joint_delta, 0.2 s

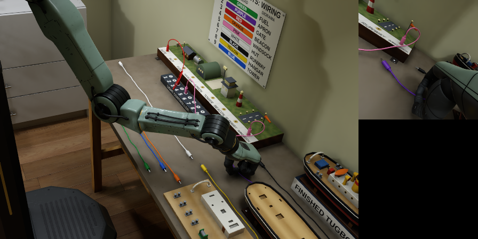R joints 50 29 74 27 -74 -44, 582 -429 3, 4 0 -100, 99 -12 4, 0, tips 22 48 129, 25 62 131, 8 54 76, -13 52 67. Torso joints 614. Base. Camera -91 -1141 916, 41 69 -60, 89 -44 10

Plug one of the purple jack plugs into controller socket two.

R528489516528466447501t503519488i504483488m500500501r500500500 B500500500
